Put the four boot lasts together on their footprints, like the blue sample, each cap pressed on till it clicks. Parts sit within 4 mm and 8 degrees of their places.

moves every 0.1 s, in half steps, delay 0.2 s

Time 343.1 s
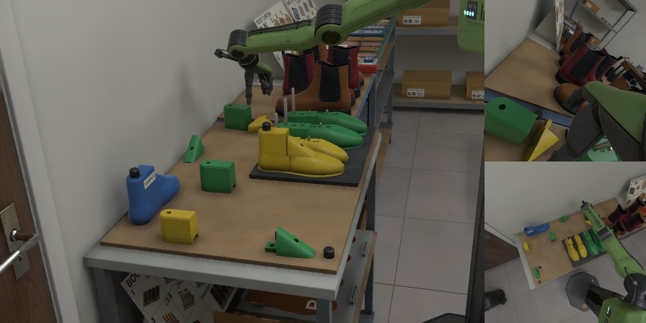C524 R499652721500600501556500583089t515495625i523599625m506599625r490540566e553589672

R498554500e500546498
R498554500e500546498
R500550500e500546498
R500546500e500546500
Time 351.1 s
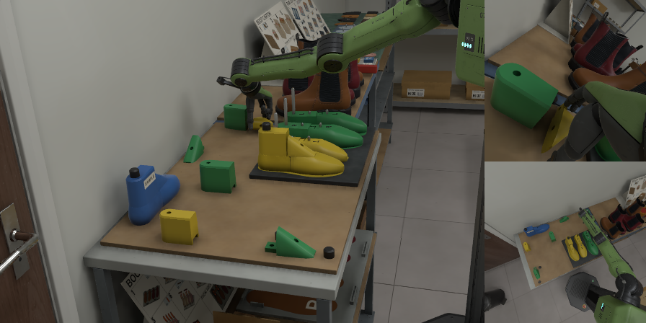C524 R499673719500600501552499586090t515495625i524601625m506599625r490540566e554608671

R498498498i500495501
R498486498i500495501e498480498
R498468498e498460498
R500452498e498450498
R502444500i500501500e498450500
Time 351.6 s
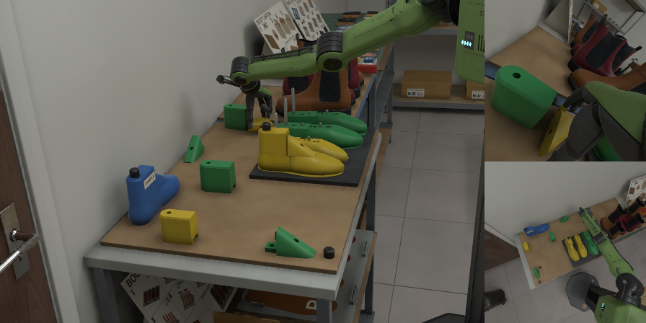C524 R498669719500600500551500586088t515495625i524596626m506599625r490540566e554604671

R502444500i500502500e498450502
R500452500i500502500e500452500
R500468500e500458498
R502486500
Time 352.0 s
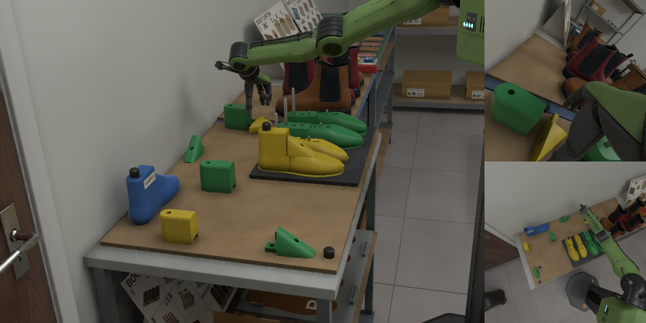C524 R498658719500600500551500586089t515495625i524598626m506599625r490540566e553594671

hold
hold
hold
hold
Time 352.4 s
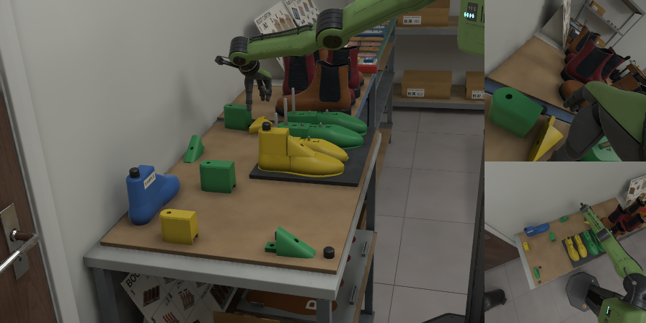C524 R498657719500600500551500586089t515495625i524598626m506599625r490540566e553591671

R503514506500494500500
R506532509500488500500
R509542513500486500500
R509538513500488500500
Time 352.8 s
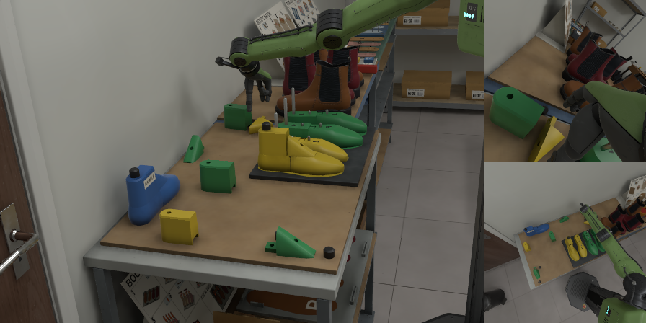C524 R499660720500600500548500588089t515495625i524598626m506599625r490540566e554592671

R505522507
hold
R500500500
hold
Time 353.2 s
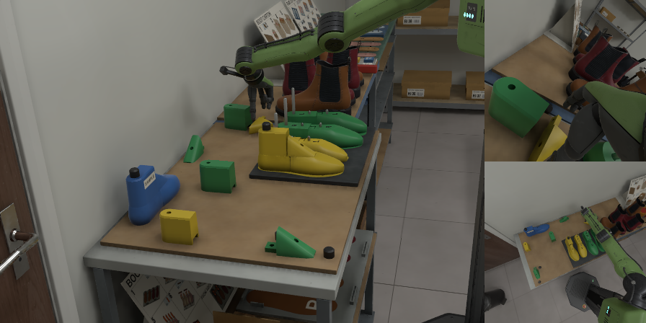C524 R500665722500600500543500590089t515495625i524598626m506599625r490540566e555593671

R498498498
R493486487500504500500
R491476477500506500500
R492482481500506500500
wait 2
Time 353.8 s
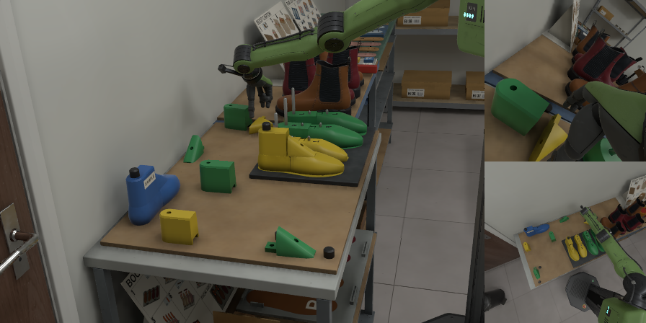C524 R499662719500600500546500589089t515495625i524598626m506599625r490540566e554593670

hold
hold
hold
R502508500e500510500
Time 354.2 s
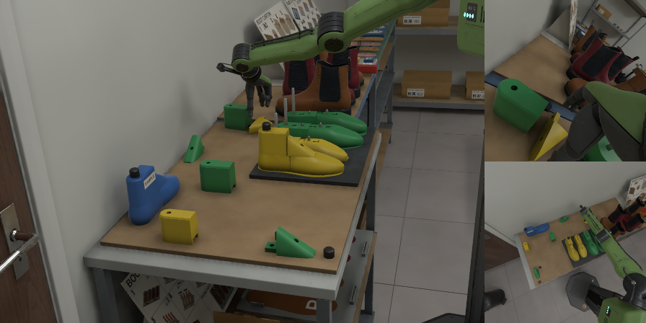C524 R499662719500600500546500589089t515495625i524598626m506599625r490540566e554593670

R502526500e500526500
R500542500e500538500
R498548500e500544500
R498542500e500544500
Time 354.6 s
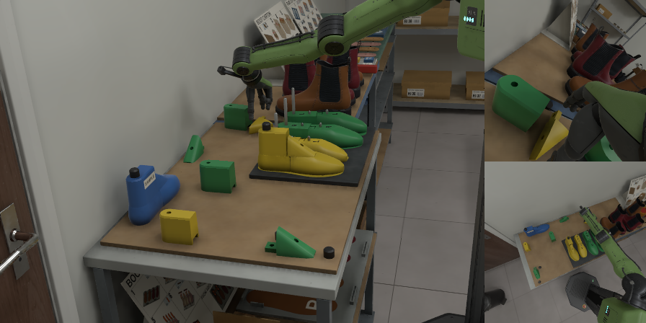C524 R499667719500600500546500589089t515495625i524598626m506599625r490540566e554598670

R500530500e500534502
R500512500i500499500e500516500
R500504498
hold
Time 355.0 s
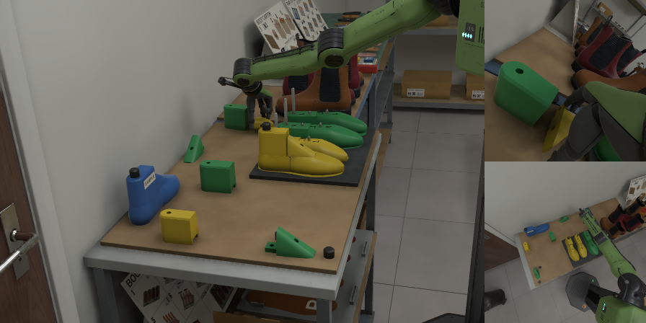C524 R499673719500600501546500589090t515495625i524601625m506599625r490540566e554605671

Ri499496500
hold
R500502498
R498492498i500495501e498488498
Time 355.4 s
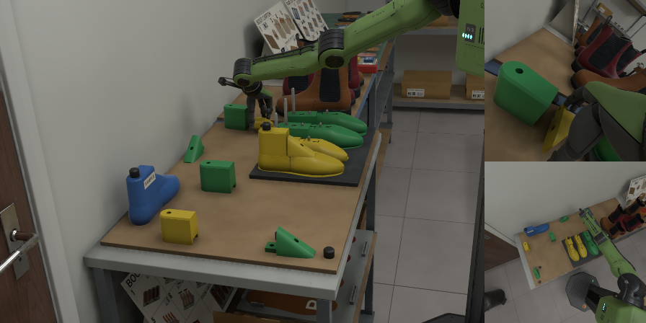C524 R499673719500600501546499589090t515495625i524601624m506599625r490540566e555605671

R498474498e498470498
R500458498e498456498
R502448498i500500501e498452500
R502448500i500502500e500452500
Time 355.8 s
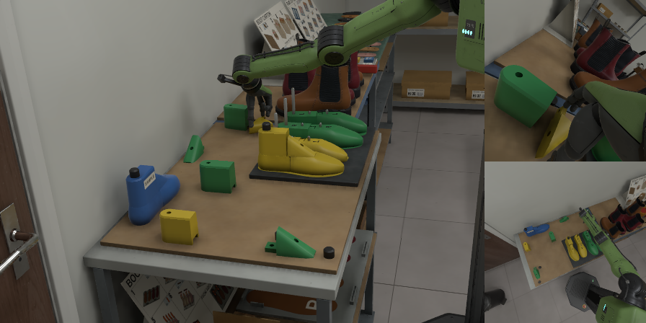C524 R498668719500600500546500589088t515495625i524596625m506599625r490540566e554600671

R500454500i500502500e500454500
R500468500e500462498
hold
hold
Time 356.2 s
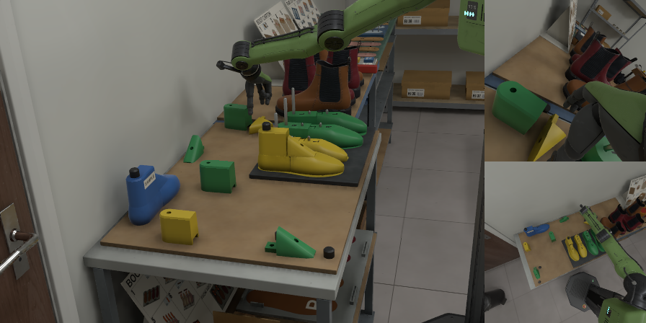C524 R499658719500600500546500589089t515495625i524598626m506599625r490540566e554590670

hold
hold
hold
R503510506500494500500
R506524511500490500500
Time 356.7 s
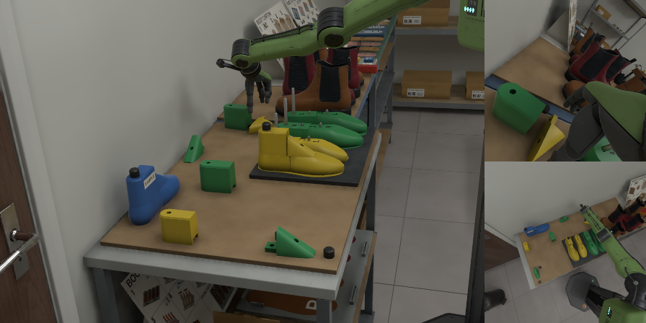C524 R499658719500600500546500589089t515495625i524599626m506599625r490540566e554590670

R509532513500488500500
R506528511500490500500
R505516507500494500500
hold
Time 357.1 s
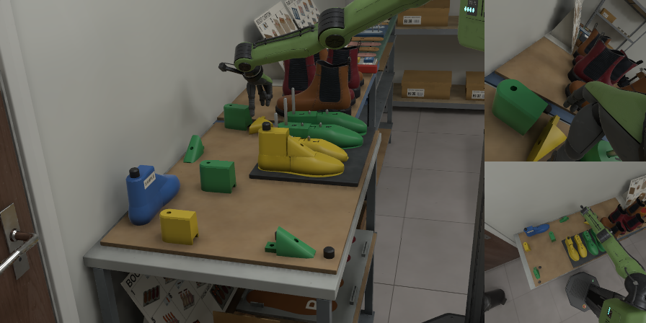C524 R500664721500600500540500592089t515495625i524599626m506599625r490540566e555591670

R500500500
hold
R500498500
R497488494500504500500
R494478489500508500500
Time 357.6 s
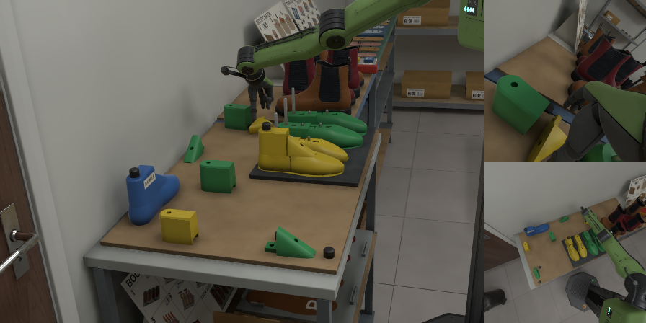C524 R500665722500600500539500592089t515495625i524599626m506599625r490540566e555591670

R493474485500510500500
R495474487500510500500
R498484492
hold
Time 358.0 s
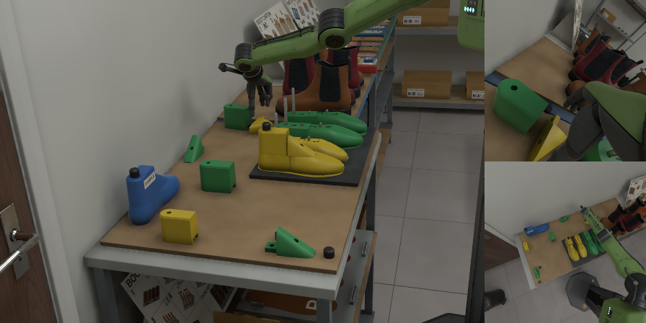C524 R499661720500600500544500590089t515495625i524599626m506599625r490540566e554590670

hold
hold
R500510498e500510500
R500526498e500526500
R500542500e500540500
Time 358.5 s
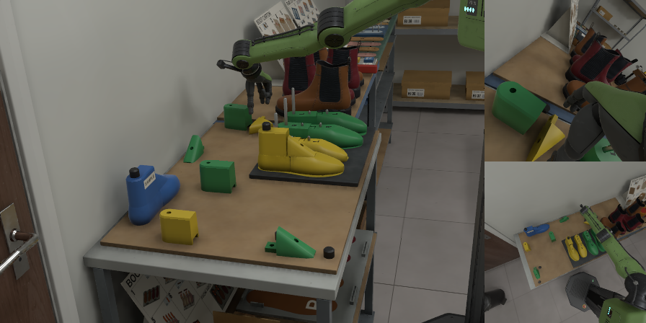C524 R499659719500600500545500589089t515495625i524599626m506599625r490540566e554591670

R500550500e500546500
R498550500e500546500
R498542500e500546500
R500526500e500536502
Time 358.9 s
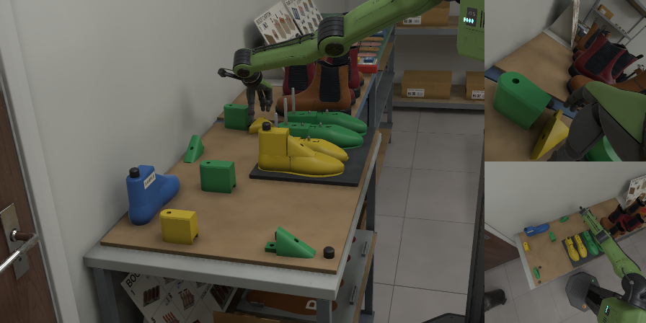C524 R499669719500600500545500589089t515495625i524599626m506599625r490540566e554600670

hold
hold
Ri500496501
R500506498
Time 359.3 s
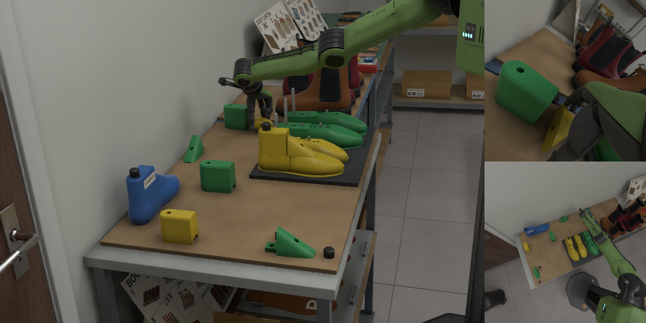C524 R499673719500600500545500589090t515495625i524601625m506599625r490540566e555605671

hold
R500502498i500495501
R500492498e498486498
R500474498e498468498
R500458498e498454498
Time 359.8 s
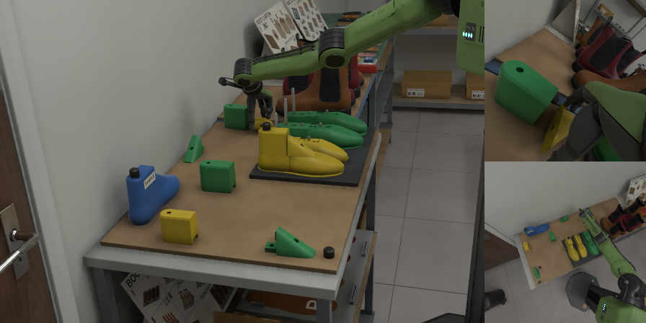C524 R499671719500600500545500589089t515495625i524598626m506599625r490540566e555604671

R502448500i500500499e498452500
R502450500i500502500e500452500
R500460500i500503500e500458498
R500478500e500474498
